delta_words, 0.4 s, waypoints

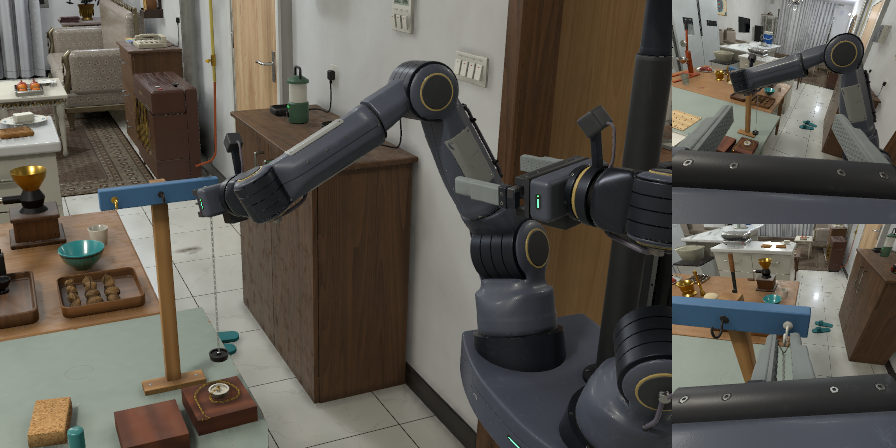R -222 434 1322, -49 28 82, 84 -9 53, 13. L 203 282 945, -61 7 79, 79 -6 61, 110. Camera 832, 0 35 94, 100 0 0

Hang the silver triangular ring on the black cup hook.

R up 4 away 1 tipnear 12 ccw 3 tipright 7 close 13 L right 0 tipaway 0
